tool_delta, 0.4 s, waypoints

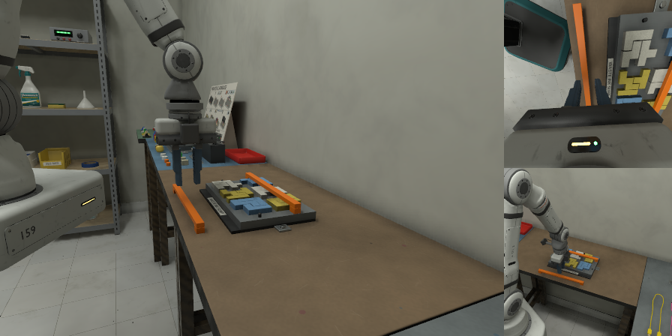R -128 156 580, 1 100 0, 92 -1 40, 26. Camera 221, 0 22 98, 100 -2 0

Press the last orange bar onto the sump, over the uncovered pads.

R502494510501500500500
